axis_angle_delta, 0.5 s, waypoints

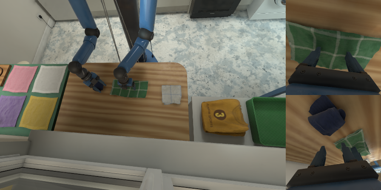R 500 -147 210, 21 39 -90, -87 50 1, 50. L 474 39 160, 0 0 -100, 5 100 0, 80. Base. Camera 812 276 1028, -31 -14 -94, -8 99 -12

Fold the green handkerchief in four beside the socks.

right position: 0.0 0.1 0.0; rotation: -0.98 0.06 0.18 0.1
left position: -0.1 0.0 -1.2; rotation: -0.99 -0.15 0.08 0.1
base: 0.0 0.0 0.0
